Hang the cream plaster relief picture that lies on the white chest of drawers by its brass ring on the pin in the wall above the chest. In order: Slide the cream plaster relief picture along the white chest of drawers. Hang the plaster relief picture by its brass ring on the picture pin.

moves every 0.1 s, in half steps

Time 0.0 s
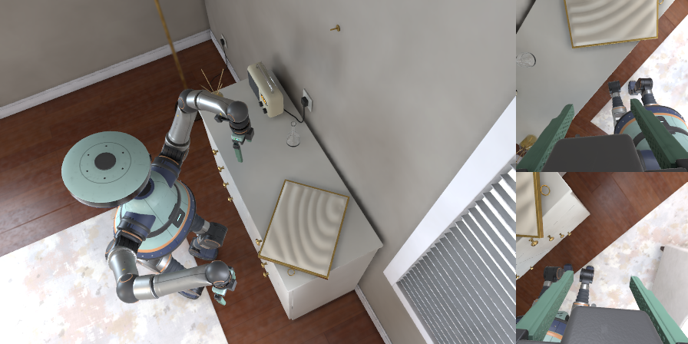C562 R448865324500600499465499406080e379820317 L465828443499600501465500406080e417802482

L500500500500500500460
L506508496500500500460
L515522492500500500460e518510509
L531548482499500497460e536522516
L549574471497502496460e554534521
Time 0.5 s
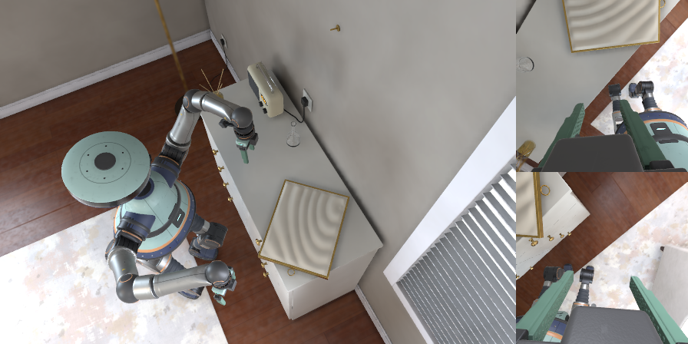C562 R448865324500600499465499406080e379820317 L470835440501600500465501406045e421804484

L559592465497502496460e567544519
L561600464496502494460e570554516
L561604464496502494500e559550508
L560606466496502494500e552546500
L555606467496502494500e548546498
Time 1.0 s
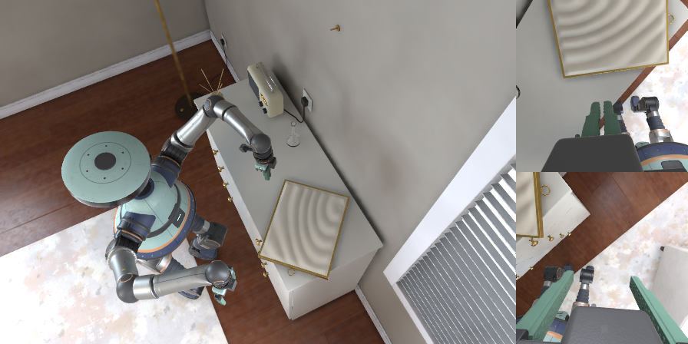C562 R448865324500600499465499406080e379820317 L486863430506600498463500407000e438817486

L554608469496502494500e548554498
L550608472496502494500e547556497
L548612473497502492500e539552493
L542612475497502492500e532544490
L539616477497502492500e529544488
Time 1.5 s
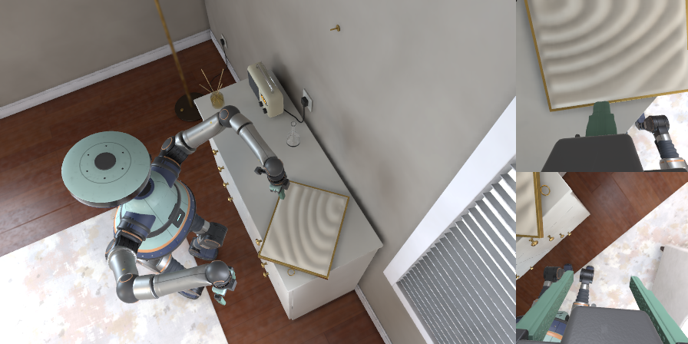C562 R448865324500600499465499406080e379820317 L499894423512599495461500408000e450831484

L532616481496502494500e526544489
L525612486496502494500e527554496
L516592490496502494500e523552503
L509562496
L504534497499500497500
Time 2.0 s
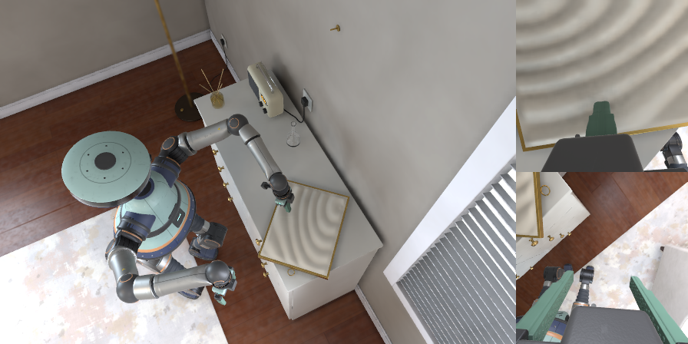C562 R448865324500600499465499406080e379820317 L504918420516598493460500408000e456844482

hold
hold
hold
hold
L500506500
L500512500
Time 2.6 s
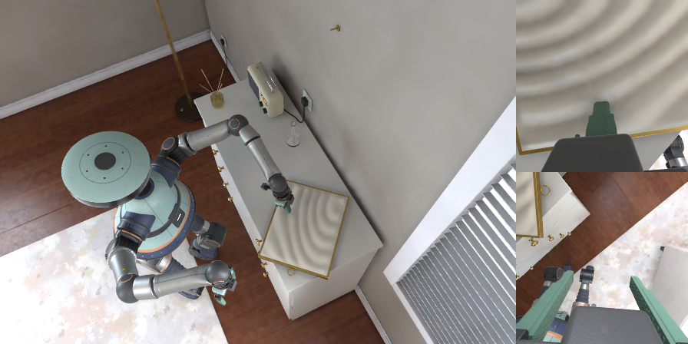C562 R448865324500600499465499406080e379820317 L504919420516598493460500408000e456844482

L500518500
L500522500
L499520502
L500514500
L500518500
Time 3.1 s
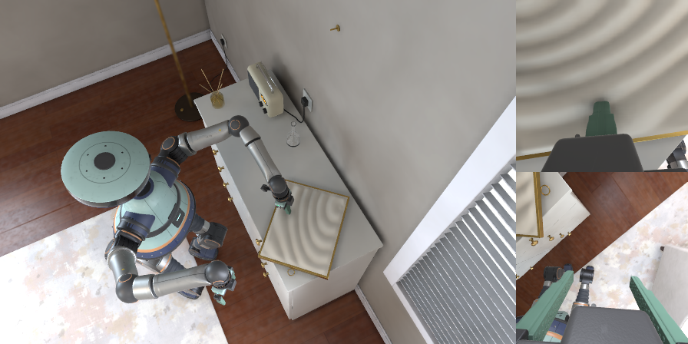C562 R447865324500600499465499406080e379820317 L504922420517598493460500408000e457846482

L500520500
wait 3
L499518502
L491518509
L482518518
L463518537
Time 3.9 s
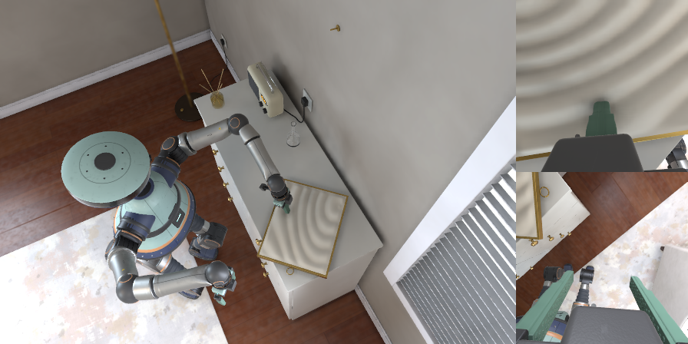C562 R448865324500600499465499406080e379820317 L502922421518598492460500408000e456845484

L448518552
L442518560e481510571
L439518563
L438518565
L437518562
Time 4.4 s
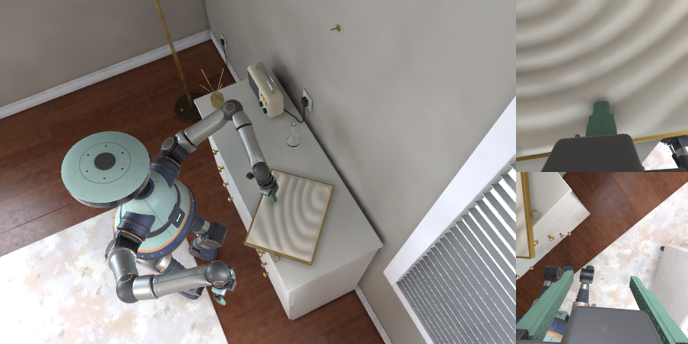C562 R448865324500600499465499406080e379820317 L488922436519598492460500408000e450846502

L436518564e468526571
L438518565e465536572
L438518565e461534568
L437518562e456532563
L438518560e453540561
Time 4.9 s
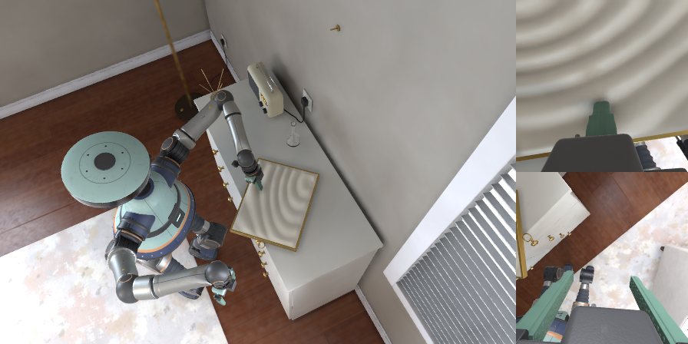C562 R448865324500600499465500406080e379820317 L472922451519598492460500408000e440853521

L441518558e452542554
L457518545
L471518530
L482518518
hold
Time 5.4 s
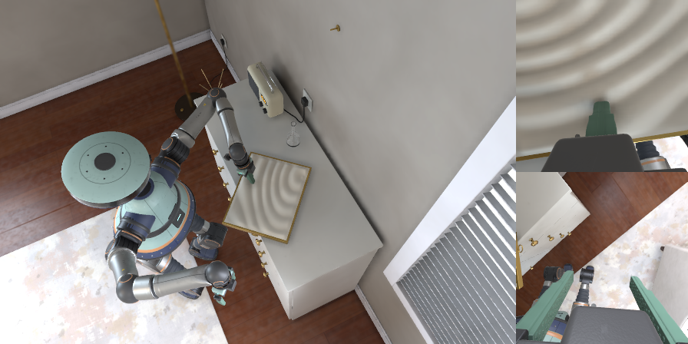C562 R448865324500600499465500406080e379820317 L465922458519598492460500408000e431859530

L492518507502500505500
hold
hold
R498506517500498500460 L495504509
R497514537500494500460 L501490512503498504500
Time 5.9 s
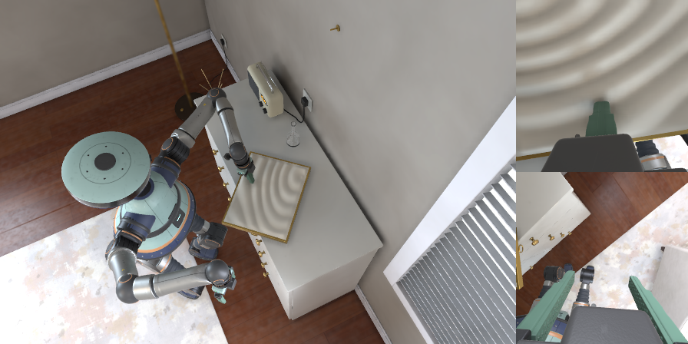C562 R447866327500600499466500406072e378820317 L464922459517598492460500408000e430860531

R492526563500488500460 L524472515502492501500
R487538586501484498460 L543456517501488498500
R486546596501482498460e500490509 L558454523499484497500
R487548604501480498460e509488518 L570460529499480497500
R486550605501478498460e516492522 L581468535500478496500
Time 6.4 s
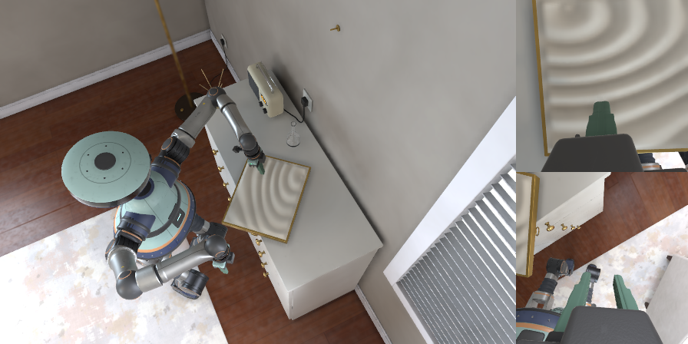C562 R444877351502600499482499402027e379818320 L479911465519598495473500404000e431857530

R485552603501478498500e524498524 L585478537500478496500
R486558605501476498500e531498527 L590486539500478496500
R488558602502476496500e535500533 L590494539500480496500
R487562599504474497500e539504538 L593502539501480494500
R486564596504474497500 L591506538501478494500
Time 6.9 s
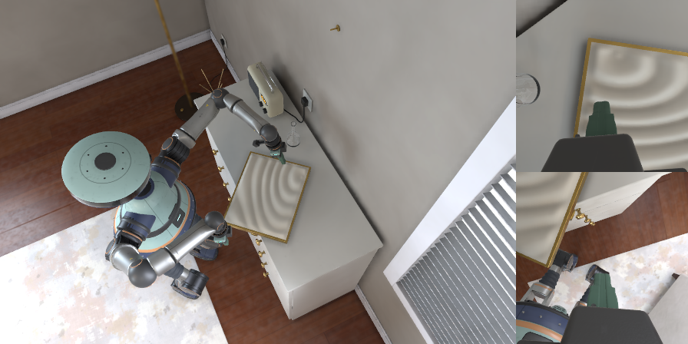C562 R441893378504600500505500400000e387818328 L503909476523597499493501400000e436854525

R487568595501472498500 L587512536500478496500
R487572590501470498500 L581518535500480496500
R488578579502468496500e547522549 L574522531500484496500
R491578565502468496500e542524544 L561526525500486496500
R494564542502474496500 L543526517
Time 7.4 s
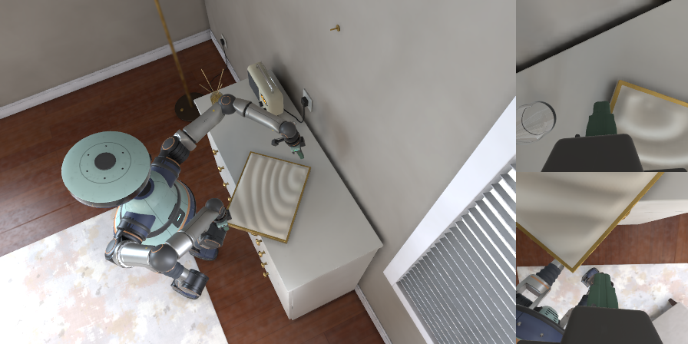C562 R438913400506600502533500406000e401823342 L523915484526597503509500400000e444854517

R498542521501482498500 L522524509
R499520506501490498500 L510514503
hold
R500500500 L500500500
R500500500
R500502500 L500502500
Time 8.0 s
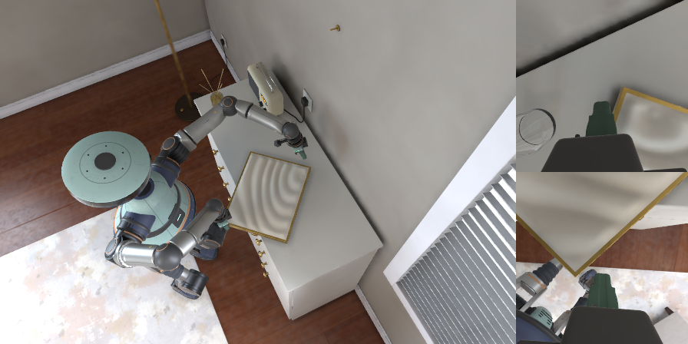C562 R438918401506600503539500408000e403826343 L525917485526596503509500400000e445855515

R499512502 L498512499500498500500
R497524505500498500500 L496524500
R499534506 L497536501
R498538504 L497540501
R500534500 L497534501
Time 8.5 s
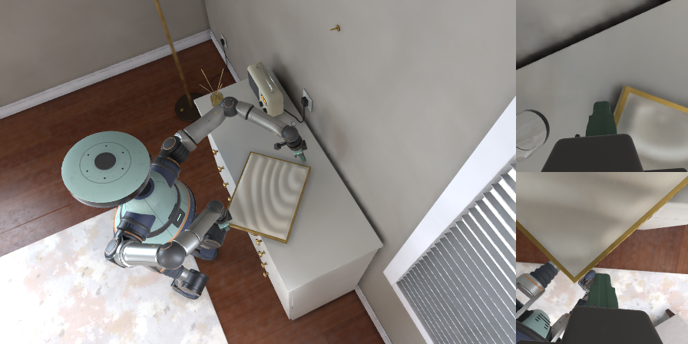C562 R437924402506600503540500408000e406829345 L524924485526596503510500401000e446857515

R499526502 L498526499
R503512508500498500500e506504514 L499512493500502500500
R504504513500496500500 L496504487500504500500
R501500521500494500500 L499500484499504497500
R491500527500492500500 L508500484500504496500e505490491
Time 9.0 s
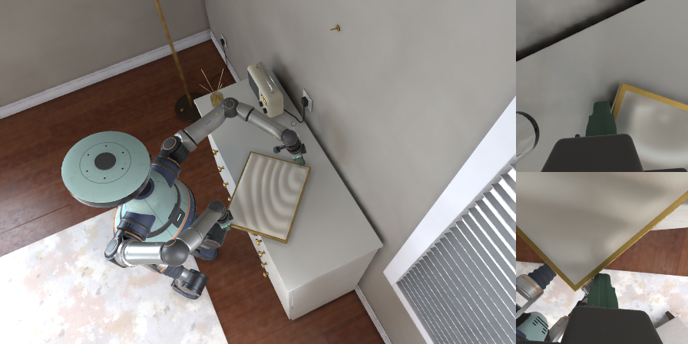C562 R438928405506600502542500409000e408831348 L524927483527596502508500400000e446858515

R483498543500488500500 L520500479499504493500e510492485
R475498557503484499500 L527498473499506488500
R475498566503482499500 L531498471500506487500
R474498568503480499500 L530498468499506488500
R478498570503480499500 L529500465499506488500
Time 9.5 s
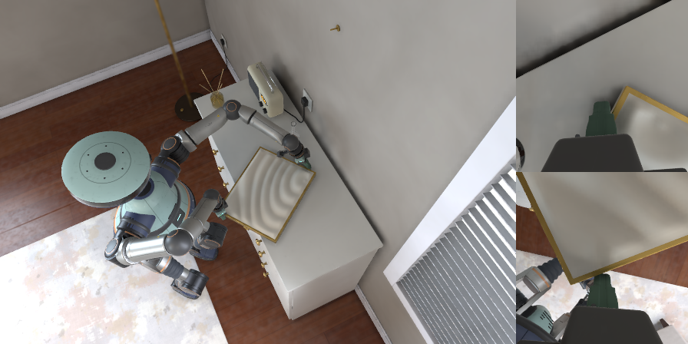C562 R431928418505600503555500417000e410832358 L531927476537593501504500400000e449858511

R481498564503484499500 L524500470501506489500
R488498550501488498500 L518500473499506493500
R493498530501492498500e498500526 L511500483500504496500
R498498517
R499500506 L500502496
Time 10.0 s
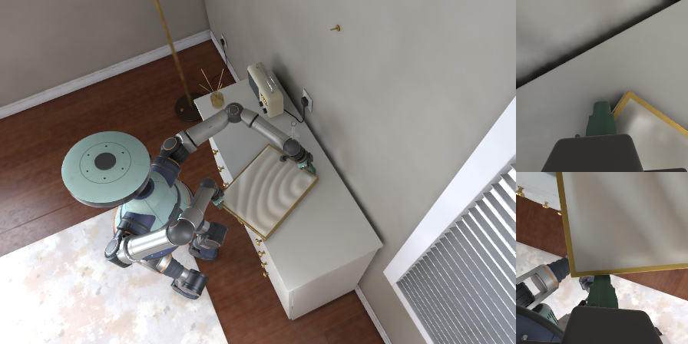C562 R428928429506600504563500423000e411833367 L535927471542591500500500400000e451858508

hold
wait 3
R503500499
R504500497
hold
R503500499500500500500
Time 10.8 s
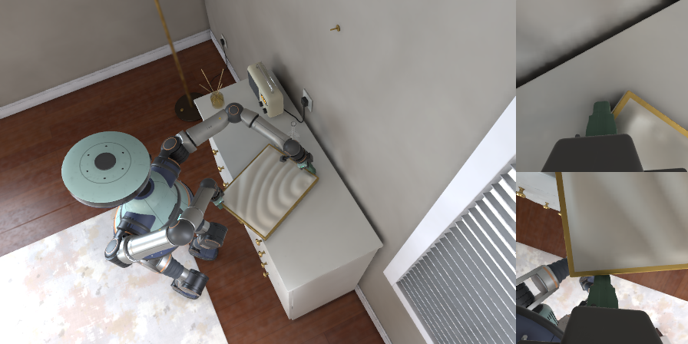C562 R428928429506600504563500422000e411833366 L535927471542591500500500400000e451858508

hold
hold
R496482494 L501486503500500500540
R495460484500502500500 L499466502500498500540
R494430459501512498500 L482436491501492498540
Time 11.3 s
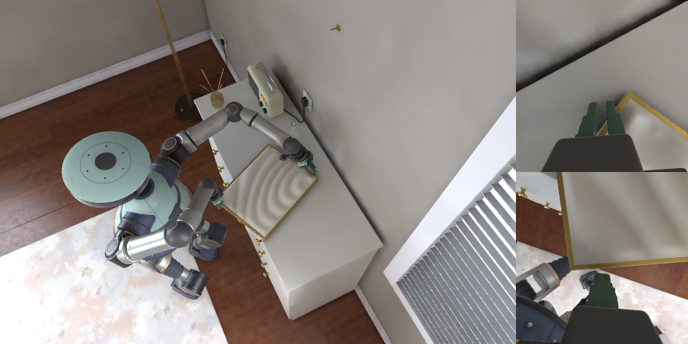C562 R428922427506600505562500422000e410831364 L535922471542591501501500400016e450857508

R496410433500524496500e455438430 L463420476503484495535
R502408409501536494500e439434417 L438428459504476493500
R507420394499544493500 L421448448504472493500
R516432380500548491500 L413464442505472491500
R519442371500548491500e424474407 L409472436505474491500e501464476
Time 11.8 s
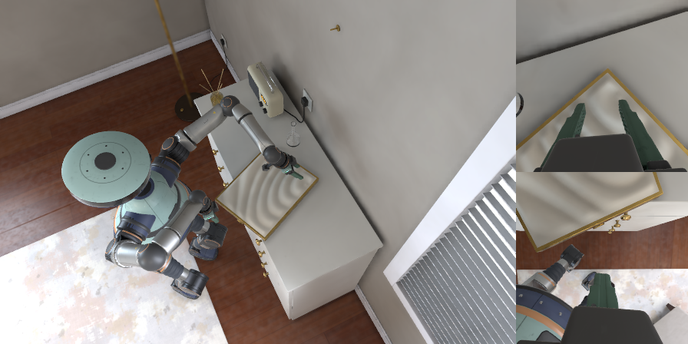C562 R430900400515599502529498404000e394816341 L516907459548587514524503403047e447848509

R521454367501544494500e424486412 L409482433504474493500e508462462
R521462362501542494500e426496417 L406490434503474495500e512466450
R521470362499542493500e428506425 L407496432503476495500e515470440
R519476362499542493500e433514434 L406500434503478495500e517470428
R517482358499540493500e435520438 L406502434503478495500
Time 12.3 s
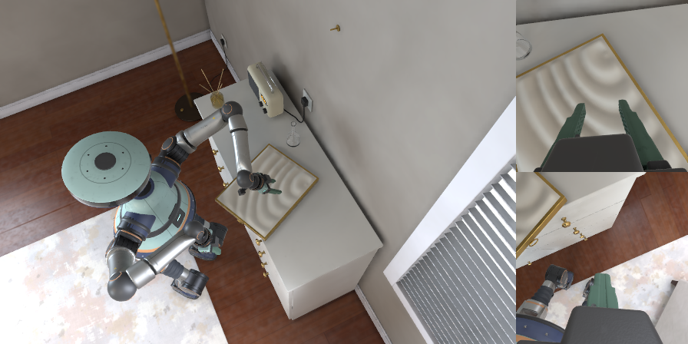C562 R435890362521598497489499401000e373817318 L490904441550582528544504410047e451839495

R514486359499538493500e443536435 L407506432501478494500
R511492360498534495500e451552434 L406514434503478495500
R508498358498528495500e452566435 L406518434503476495500
R500504365497516496500e451562446 L409520436503476495500
R493506373498508499500e456560455 L407526436504474493500e483496375
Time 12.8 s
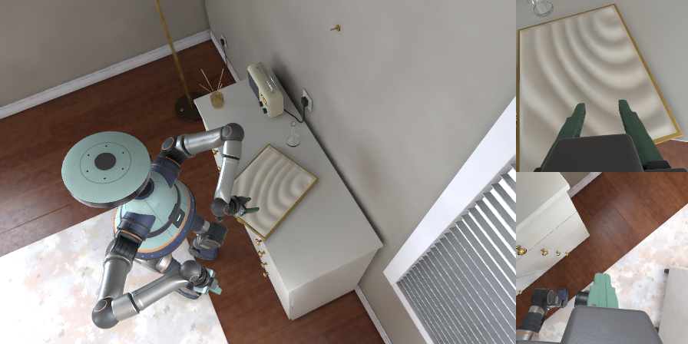C562 R436889325524597492465501406000e358831301 L465908423548578541562503422047e453835466

R493506404e470550467 L409534437502474492500e470496370
R493506440e481532481 L414544440502476492500e467514380
R498502474e492512494 L425560453502482496500e475536400
L440572464501488498500
L467562481
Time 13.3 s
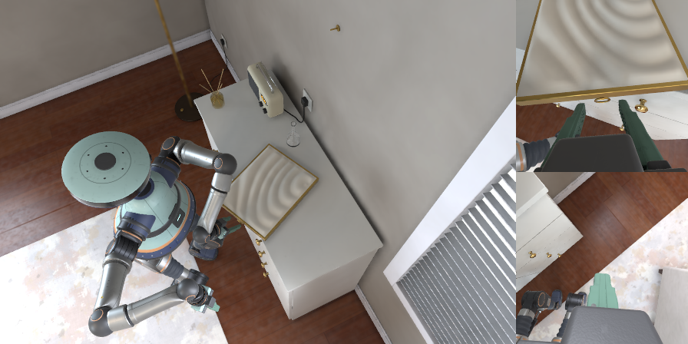C562 R435890314524597492465501406000e353839296 L445923410544574550575500434047e446841435

L491542495
L501522503
R500500500 L502508501500500500500
hold
hold
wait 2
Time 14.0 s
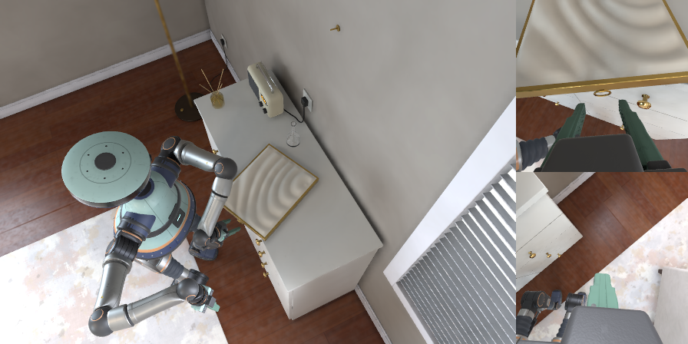C562 R435890314524597491465500406000e353839296 L445927410544574550575500434047e446845433

R499500502
hold
hold
hold
L509506509500500500497
L516512517500500500497
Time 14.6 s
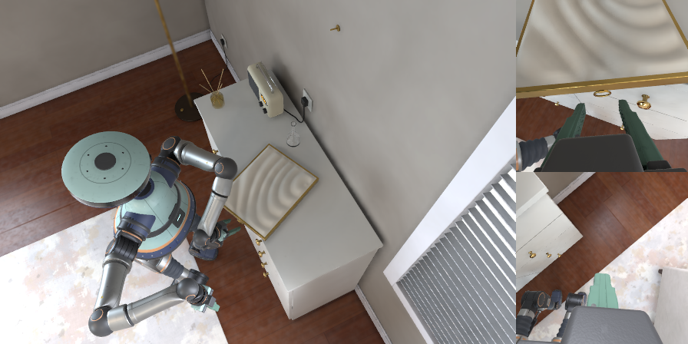C562 R434890314524597491465500406000e353839296 L445928410544574550575500434046e446845433

L520520522
L522526523
L519526521
L516522517
L510516512
